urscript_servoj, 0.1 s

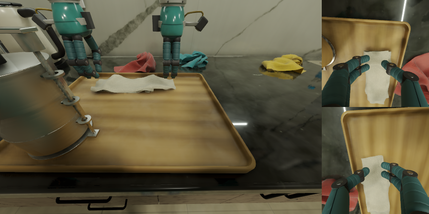R joints 88 27 -73 70 86 -87 -121, 517 -26 910, -1 0 -100, -100 0 1, 26, tips 0 -22 145, 12 21 147, -12 21 146. L joints 85 55 -78 87 -88 81 50, 506 199 916, -1 -1 -100, 100 0 -1, 26, tips 0 22 146, 12 -21 146, -12 -21 146. Torso joints 487. Base. Head 0 42. Camera 192 0 1051, 74 0 -67, 0 -100 0
servoj([1.5363, 0.4798, -1.2811, 1.2170, 1.5036, -1.5160, -2.1038]) # right
rq_move(203) # right
set_thumb([0.000, -0.022, 0.145]) # right
set_index([0.012, 0.021, 0.147]) # right
set_middle([-0.012, 0.021, 0.146]) # right
servoj([1.4773, 0.9556, -1.3660, 1.5270, -1.5296, 1.4079, 0.8697]) # left
rq_move(203) # left
set_thumb([0.000, 0.022, 0.146]) # left
set_index([0.012, -0.021, 0.146]) # left
set_middle([-0.012, -0.021, 0.146]) # left
set_torso([0.487])
set_base([0.000, 0.000, 0.0000])
set_head([-0.0005, 0.7342])

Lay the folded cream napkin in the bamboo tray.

servoj([1.5305, 0.4739, -1.2838, 1.2085, 1.4985, -1.5096, -2.1063]) # right
rq_move(202) # right
set_index([0.012, 0.021, 0.146]) # right
set_middle([-0.012, 0.021, 0.147]) # right
servoj([1.4698, 0.9501, -1.3685, 1.5230, -1.5357, 1.4007, 0.8683]) # left
rq_move(202) # left
